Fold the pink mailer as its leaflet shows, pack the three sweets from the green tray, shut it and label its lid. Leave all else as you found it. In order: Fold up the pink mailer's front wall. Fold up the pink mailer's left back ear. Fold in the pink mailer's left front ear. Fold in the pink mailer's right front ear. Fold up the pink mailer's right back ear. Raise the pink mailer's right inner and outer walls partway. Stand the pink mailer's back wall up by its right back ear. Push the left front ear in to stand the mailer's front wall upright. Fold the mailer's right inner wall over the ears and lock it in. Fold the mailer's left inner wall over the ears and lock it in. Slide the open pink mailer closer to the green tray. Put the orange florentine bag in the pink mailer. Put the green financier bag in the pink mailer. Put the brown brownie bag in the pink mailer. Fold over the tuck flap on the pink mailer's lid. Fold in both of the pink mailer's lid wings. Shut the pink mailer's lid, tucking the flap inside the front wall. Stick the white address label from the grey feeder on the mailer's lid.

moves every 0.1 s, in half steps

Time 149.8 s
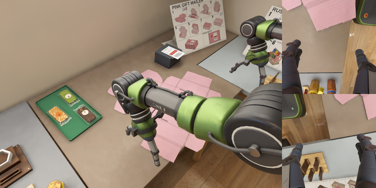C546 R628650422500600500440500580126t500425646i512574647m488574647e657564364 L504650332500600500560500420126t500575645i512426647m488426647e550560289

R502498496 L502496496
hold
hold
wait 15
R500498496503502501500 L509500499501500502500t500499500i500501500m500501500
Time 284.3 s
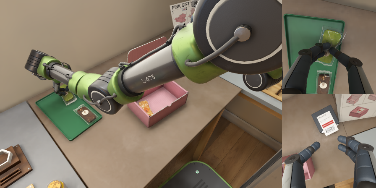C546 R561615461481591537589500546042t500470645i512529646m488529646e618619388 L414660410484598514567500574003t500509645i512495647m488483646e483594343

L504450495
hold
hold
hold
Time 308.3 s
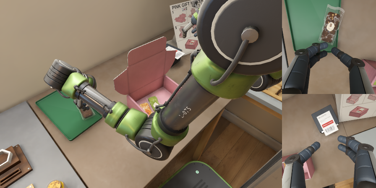C546 R561615461481591537589500546042t500470645i512529646m488529646e618619388 L447652381489599512573500568014t500517646i512486647m488487647e514616320

L475506535505518504500t500511500i500487500m500487500
L476506534505518504500
L476506534505516504500
L476506534505516504500
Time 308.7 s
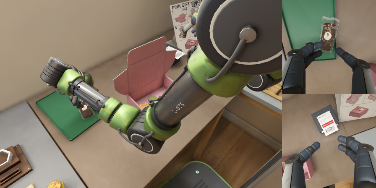C546 R561615461481591537589500546042t500470645i512529646m488529646e618619388 L443653386489598515579499561031t500525646i512476647m488477647e509614324

L481504526505512504500
L489502516502508503500
hold
hold
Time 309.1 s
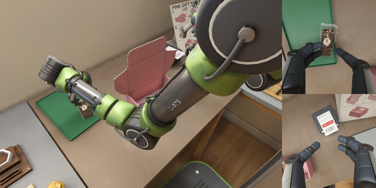C546 R561615461481591537589500546042t500470645i512529646m488529646e618619388 L441654390488598517582500557032t500525646i512476647m488476647e506612326

hold
L496530498t500498500i500502500m500502500
L492560498500502500500t500497499i500503499
L492576498t500490497i500508498m500508498
L493568500t500497499i500502499m500502499
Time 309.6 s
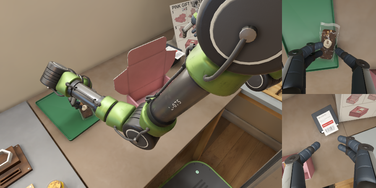C546 R561615461481591537589500546042t500470645i512529646m488529646e618619388 L440661390488598517583500556025t500521645i512479646m488479646e506612326

L496554498t500491497i500507498m500507498
L499540498t500500501i500500501m500501500
L501524497t500495499i500504499m500505499
L503512498t500506503i500496502m500496502
